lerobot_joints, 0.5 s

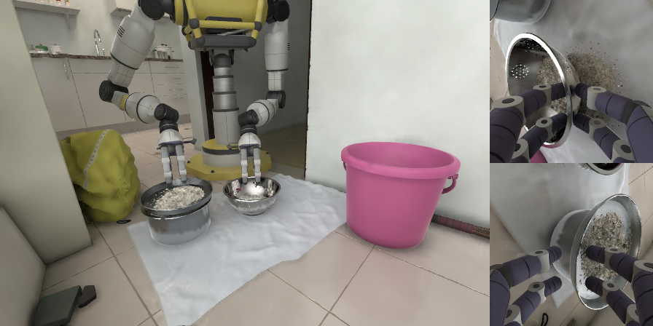R joints -19 34 -24 117 -11 -52 50, 494 -391 142, 63 -4 -78, 77 -4 63, 40, tips 29 -28 235, 29 37 235, -29 37 235, -29 -30 234. L joints -2 4 -47 94 -23 -51 34, 526 -60 91, 60 -24 -76, -70 28 -65, 8, tips 29 18 235, 29 -16 235, -29 -17 235, -29 15 235. Torso joints 307. Camera 1430 -434 513, -88 34 -32, 37 93 -5
{"right_j1.pos": -19.4, "right_j2.pos": 33.6, "right_j3.pos": -23.7, "right_j4.pos": 117.4, "right_j5.pos": -11.4, "right_j6.pos": -51.8, "right_j7.pos": 49.6, "right_grip.pos": 20, "right_thumb_x.pos": 29.5, "right_thumb_y.pos": -28.4, "right_thumb_z.pos": 234.9, "right_index_x.pos": 29.5, "right_index_y.pos": 37.1, "right_index_z.pos": 234.8, "right_middle_x.pos": -29.5, "right_middle_y.pos": 37.1, "right_middle_z.pos": 234.6, "right_ring_x.pos": -29.5, "right_ring_y.pos": -30.3, "right_ring_z.pos": 234.5, "left_j1.pos": -2.1, "left_j2.pos": 4.2, "left_j3.pos": -47.0, "left_j4.pos": 93.9, "left_j5.pos": -23.1, "left_j6.pos": -50.7, "left_j7.pos": 33.5, "left_grip.pos": 4, "left_thumb_x.pos": 29.5, "left_thumb_y.pos": 17.6, "left_thumb_z.pos": 234.6, "left_index_x.pos": 29.5, "left_index_y.pos": -16.0, "left_index_z.pos": 234.6, "left_middle_x.pos": -29.5, "left_middle_y.pos": -16.8, "left_middle_z.pos": 234.9, "left_ring_x.pos": -29.5, "left_ring_y.pos": 15.1, "left_ring_z.pos": 234.7, "t1.pos": 307.0}

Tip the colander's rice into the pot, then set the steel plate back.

{"right_j1.pos": -19.0, "right_j2.pos": 33.7, "right_j3.pos": -23.7, "right_j4.pos": 117.5, "right_j5.pos": -11.0, "right_j6.pos": -52.2, "right_j7.pos": 49.4, "right_grip.pos": 14, "right_thumb_x.pos": 29.5, "right_thumb_y.pos": -16.7, "right_thumb_z.pos": 234.9, "right_index_x.pos": 29.5, "right_index_y.pos": 36.6, "right_index_z.pos": 234.5, "right_middle_x.pos": -29.5, "right_middle_y.pos": 36.6, "right_middle_z.pos": 234.5, "right_ring_x.pos": -29.5, "right_ring_y.pos": -20.8, "right_ring_z.pos": 234.4, "left_j1.pos": -2.1, "left_j2.pos": 4.2, "left_j3.pos": -47.0, "left_j4.pos": 93.9, "left_j5.pos": -23.1, "left_j6.pos": -50.7, "left_j7.pos": 33.5, "left_grip.pos": 0, "left_thumb_x.pos": 29.5, "left_thumb_y.pos": 1.2, "left_thumb_z.pos": 228.4, "left_index_x.pos": 29.5, "left_index_y.pos": 6.9, "left_index_z.pos": 224.7, "left_middle_x.pos": -29.5, "left_middle_y.pos": 6.4, "left_middle_z.pos": 224.5, "left_ring_x.pos": -29.5, "left_ring_y.pos": -6.9, "left_ring_z.pos": 224.7, "t1.pos": 307.0}
